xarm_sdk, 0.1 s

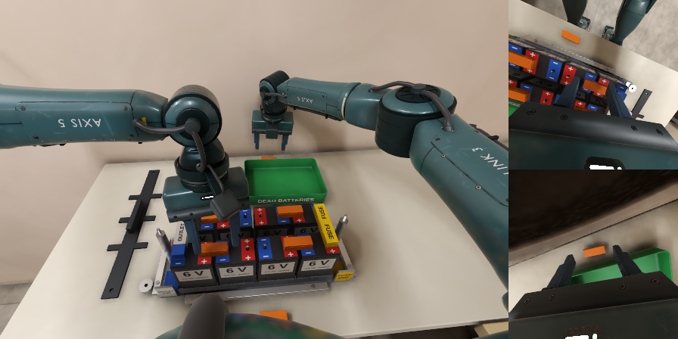R 671 -164 68, 23 -4 -97, -23 -97 -1, 70. L 317 12 150, -21 0 -98, -6 100 1, 50. Base. Head -10 42. Camera 112 -14 486, 73 -13 -67, -17 -98 0
right.set_servo_cartesian([670.6, -164.1, 67.8, -179.2, -13.6, -13.7])
right.set_gripper_position(540)
left.set_servo_cartesian([317.4, 12.4, 150.2, 179.4, -12.1, -176.7])
left.set_gripper_position(386)
base.move(0.0, 0.0, 0.0)
head.move(-10.0, 42.0)

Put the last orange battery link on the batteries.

right.set_servo_cartesian([670.6, -164.2, 67.7, -179.2, -13.6, -13.7])
left.set_servo_cartesian([294.0, -11.4, 155.3, 179.3, -8.8, -155.1])
left.set_gripper_position(296)
